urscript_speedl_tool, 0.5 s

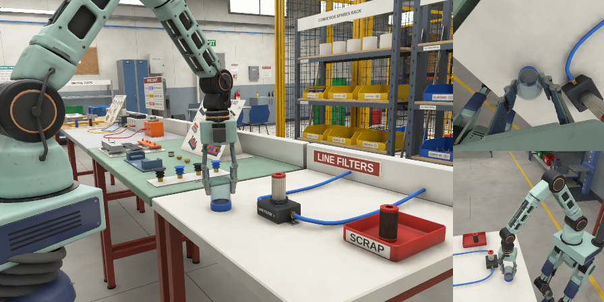R -26 275 966, 0 100 -1, 99 0 10, 55. Base. Camera 339, -1 18 98, 100 3 0

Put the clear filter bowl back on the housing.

speedl(in_tool([-0.001, 0.000, -0.107, -0.01, 0.00, -0.51]), a=5)
rq_move(180)
set_base([0.000, 0.000, 0.000])
